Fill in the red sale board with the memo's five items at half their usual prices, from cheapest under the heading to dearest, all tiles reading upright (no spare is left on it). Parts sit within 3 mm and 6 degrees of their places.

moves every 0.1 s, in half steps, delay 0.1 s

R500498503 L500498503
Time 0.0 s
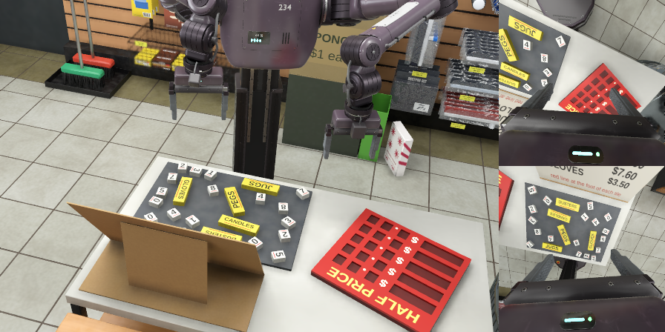C538 R481690536500600500400500492110e428609589 L578714535500600500600500508110e625625589

B500500497
B499501490
B499502480
B498503470
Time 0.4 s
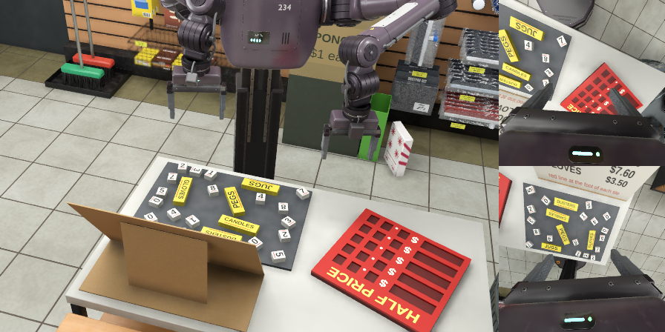C538 R479690537500600500400500495110e428609590 L576714534500600500600500506110e624625588

B497504461
B497505453
B497506445
B497507438
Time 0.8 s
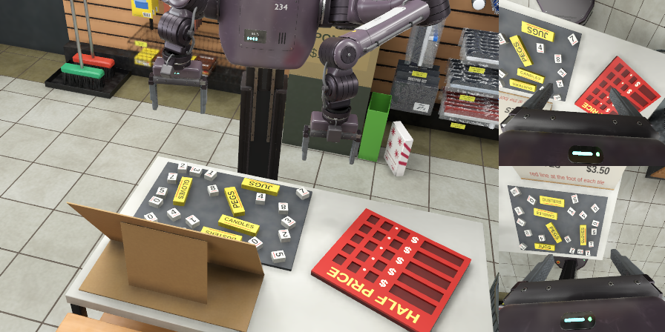C538 R465690545500600500400500508110e422609603 L561714530500600500600500493110e618625578

B496508432
B496508428
B496508425
B495508423
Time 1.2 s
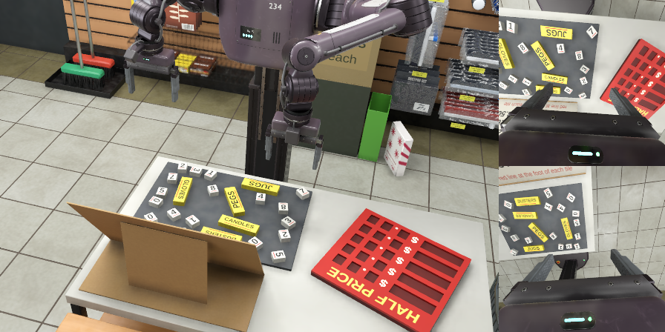C538 R447690561500600500404500529110e417609626 L537714526500600500596500471110e603625561

B495508422
B496508422
B496509424
B495508428
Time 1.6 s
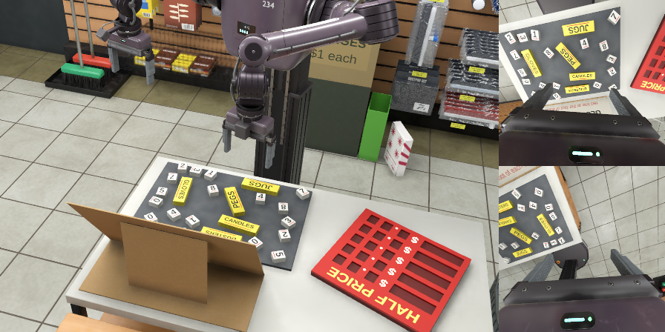C538 R430690585500600500414500551110e417609655 L509714529500600500586500449110e582625547

B496507433
B497507439
B497506445
B497505452
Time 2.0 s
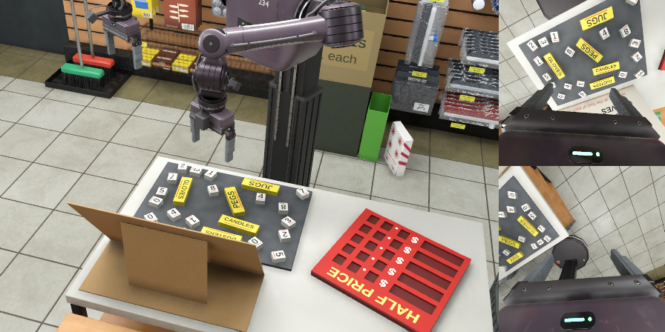C538 R421690607500600500426500568110e423609679 L487714536500600500574500433110e561625539

B497504460
B498503470
B499502480
B499501489
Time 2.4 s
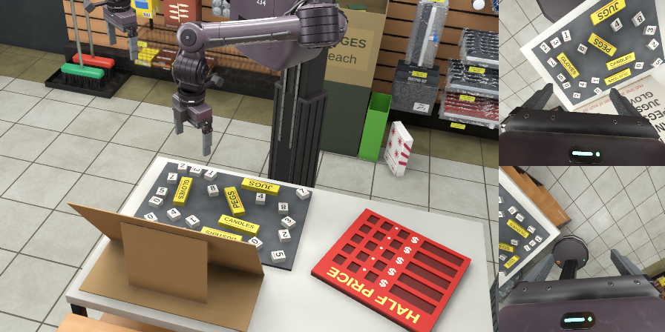C538 R418690620500600500434500575110e429609693 L475714542500600500566500425110e548625536

hold
hold
hold
hold
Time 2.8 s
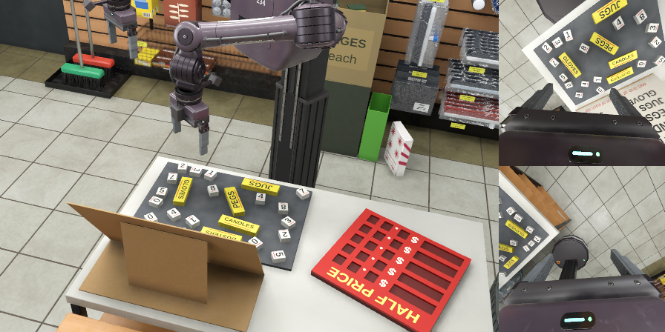C538 R418690621500600500435500576110e430609695 L474714542500600500565500424110e546625536

hold
L507502502500506500460
L514508501500516500460
L524518501500532500460
L534528501500548500500
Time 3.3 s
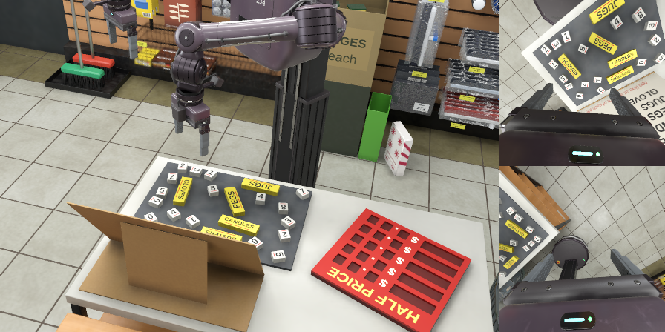C538 R418690621500600500435500576110e430609695 L476715543500600500560500420110e547625536

L545538502500562500460
L554544503500574500460e532508492
L554548503500578500464e531508493
L551550502500578500500e533528486
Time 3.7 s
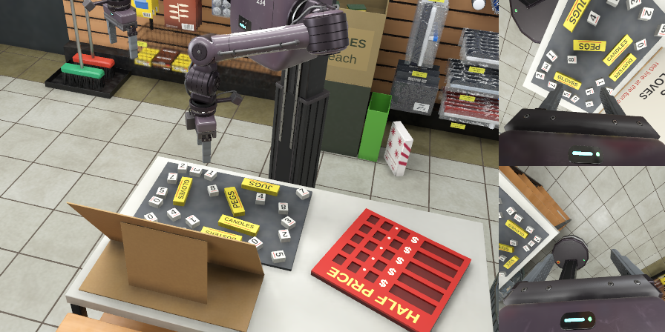C538 R418690621500600500435500576110e430609695 L486725543500600500510500400070e555628533

L549552504500580500500e533542484
L547554503500580500500e531544485
L544556503500580500500e528548487
L541560503498580501500e525546490
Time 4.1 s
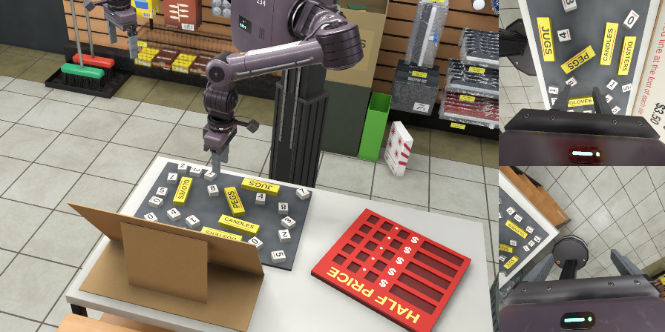C538 R418690621500600500435500576110e430609695 L495735543500600500458500409041e562635531

L535562502498580501500e519552492
L528562503500578500500e515556493
L520558502500562500500e506546495
L511548501500544500500e502534496
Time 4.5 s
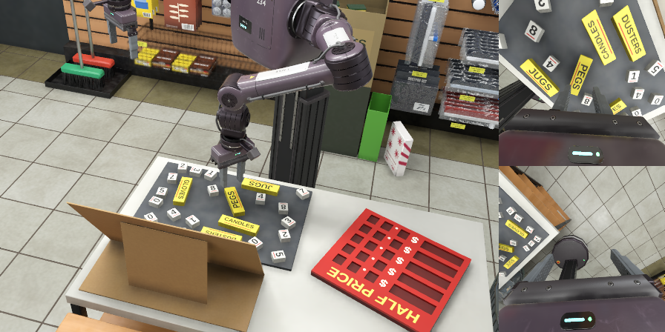C538 R418690621500600500435500576110e430609695 L504751543500600500410500456041e568649528

L507536502500524500500e493526498
L503524503
L503512503
L501504502
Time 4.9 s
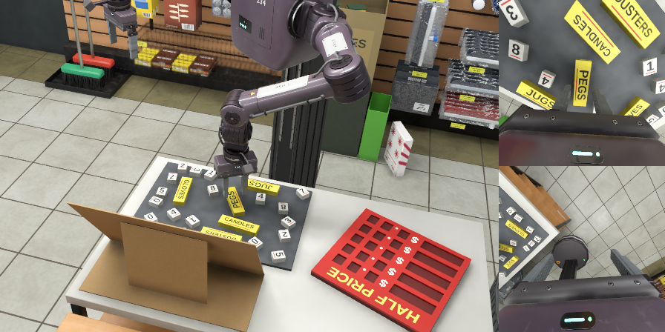C538 R418690621500600500435500576110e430609695 L505759543500600500405500470041e567652528

L501502502
L501502502
hold
hold
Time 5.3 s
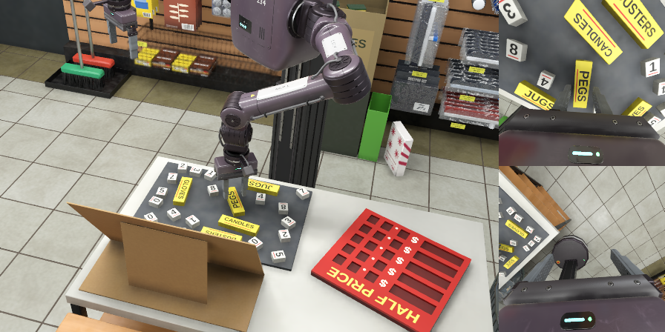C538 R418690621500600500435500576110e430609695 L505760543500600500405500470041e567653528

hold
hold
hold
L501496504
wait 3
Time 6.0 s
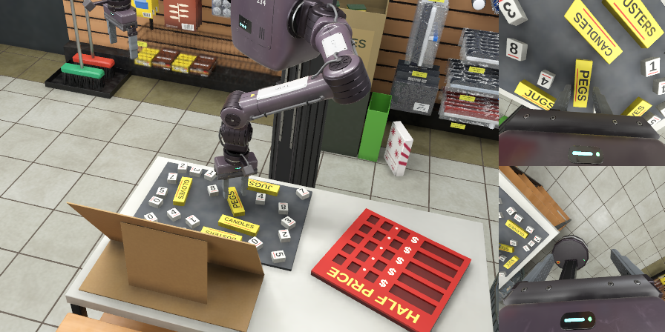C538 R418690621500600500435500576110e430609695 L505759543500600500405500470041e567653528

L503508503
L504518505
L503520503
L501516502
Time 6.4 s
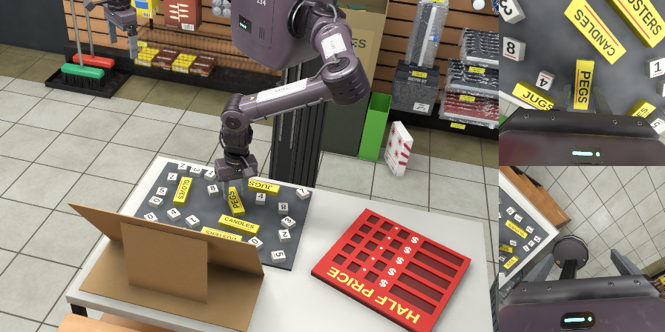C538 R418690621500600500435500576110e430609695 L505762544500600500405500469041e566654528

L500512503
L500508503498502501483
hold
L501498502500500500500
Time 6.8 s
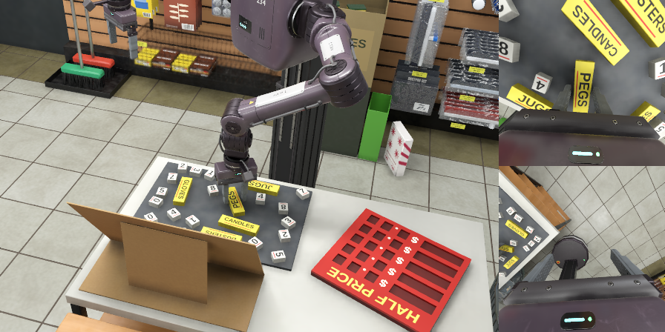C538 R418690621500600500435500576110e430609695 L505765544500600500405500470041e565655528

L501498502
hold
hold
L501496502
L501484502
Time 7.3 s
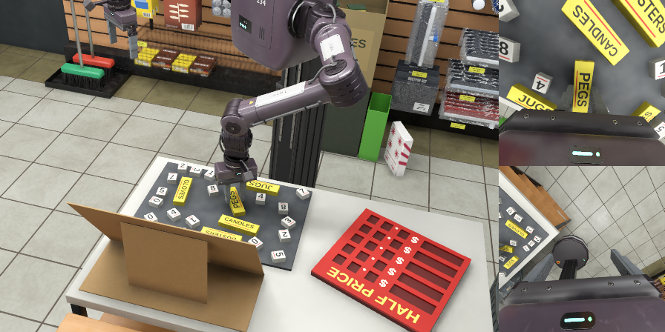C538 R418690621500600500435500576110e430609695 L505765544500600500405500470031e566655528

L503470500500500500490
L510462497500498500500
L522462490500496500500
L540472473500494500500
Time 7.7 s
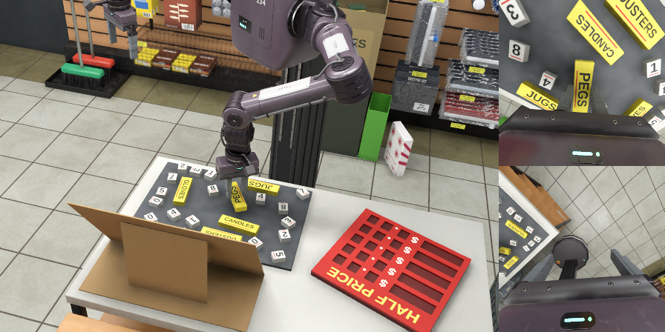C538 R418690621500600500435500576110e430609695 L506758543500600500405500469031e569653528

L560484456500490500500
L583492443500486500500
L596498435500484500500
L601500431500484500500
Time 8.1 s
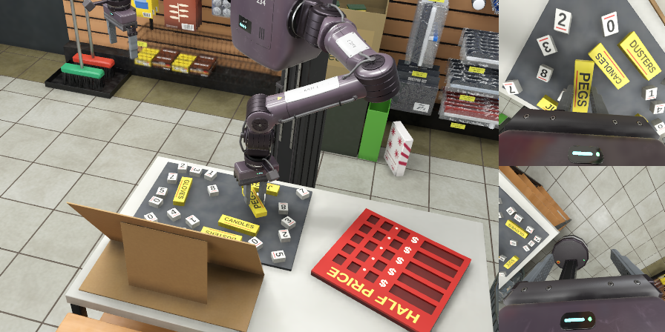C538 R418690621500600500435500576110e430609695 L524755530499600500409499459031e591654534

L601498428499484498500
L600498429499484498500
L598498431499484498500
L600498429499484498500
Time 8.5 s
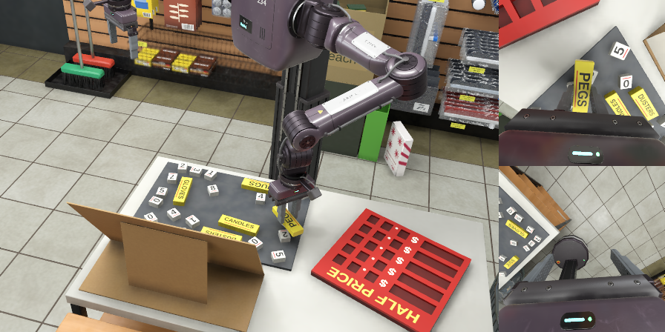C538 R418690621500600500435500576110e430609695 L544755515500600500414500450031e604656541

L600498429500482500500
L599498432500482500500
L598498431499484498500
L600498429499484498500e501504504
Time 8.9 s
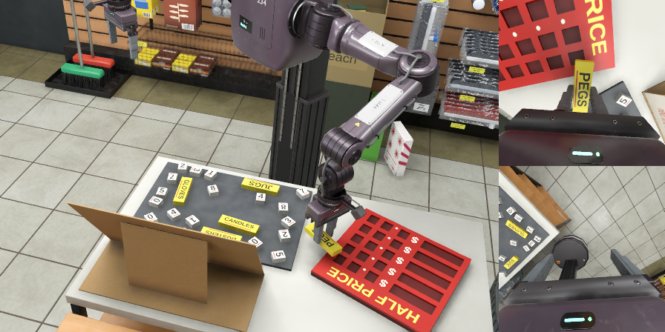C538 R418690621500600500435500576110e429609695 L569755497500600501422500437031e613657548

L598498431497484500500e496506495
L598498431499484498500
L600496429499484498500
L598498431499482498500
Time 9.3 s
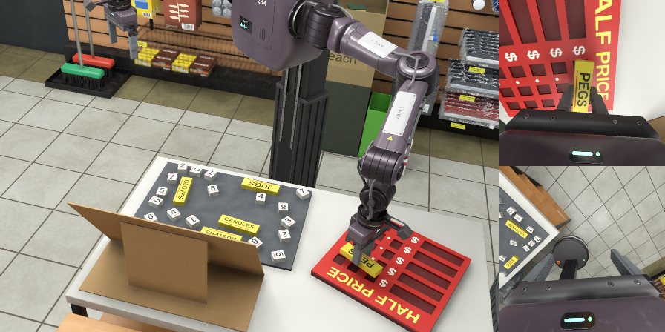C538 R418690621500600500435500576110e430609695 L589756482500600501429500429031e612658547

L597498432500482500500
L586498441499486498500
L571498450499488498500
L551504464497492500500
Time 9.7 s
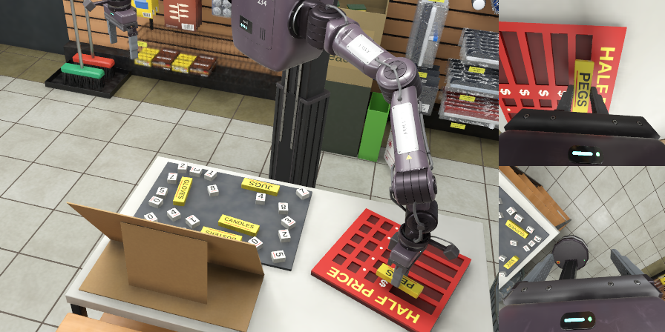C538 R418690621500600500435500576110e430609695 L609756468499600501439500421031e600658538

L534510475497494500500e437556479
L521514488e457550491
L509516498e479534499
L504514502
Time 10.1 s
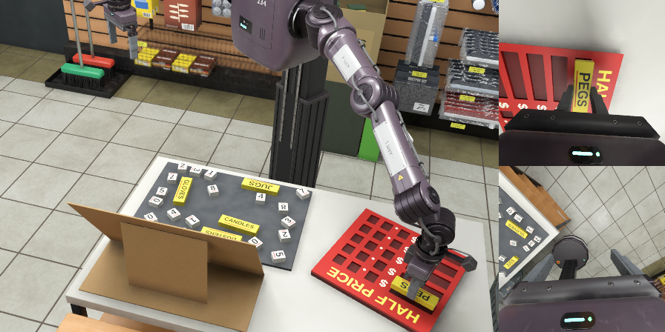C538 R418690621500600500435500576110e430609695 L616759462499600500441500419031e586669533

L501508504
L499504506
L499502506
hold
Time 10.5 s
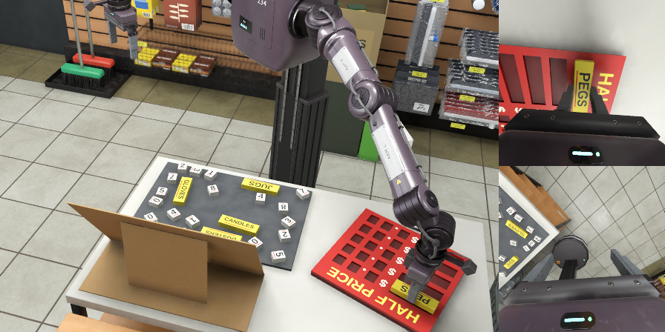C538 R418690621500600500435500576110e430609695 L616761462500600500442500419031e586670534

hold
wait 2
L498496507
hold
L498496507
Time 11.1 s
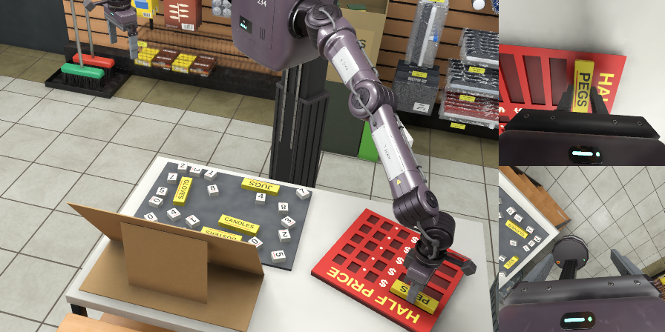C538 R418690621500600500435500576110e430609695 L616761462500600500441500419031e586670534

hold
hold
L501498507
L501502507
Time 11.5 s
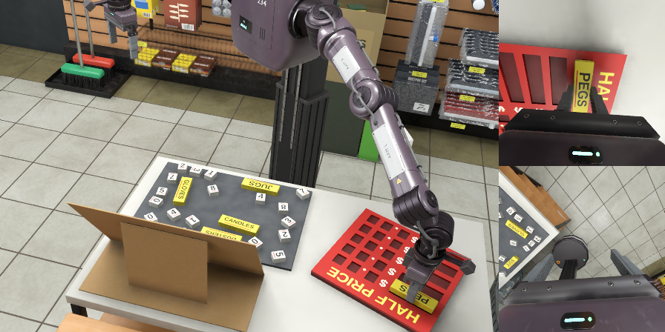C538 R418690621500600500435500576110e430609695 L616761463500600500441500419031e586670534

L499504506
L499506506
L499506506
L501506504
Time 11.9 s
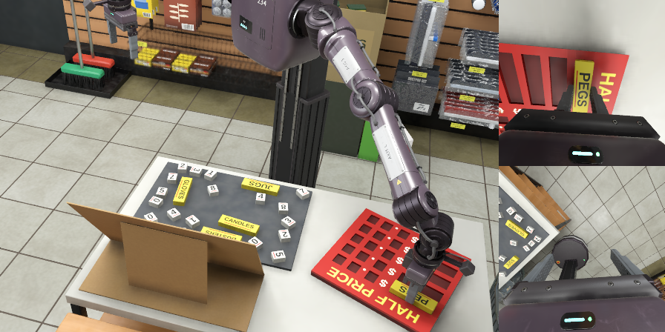C538 R418690621500600500435500576110e430609695 L616763463500600500441500419031e586671534

hold
hold
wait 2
L499498506500500500510
L499498506500500500506
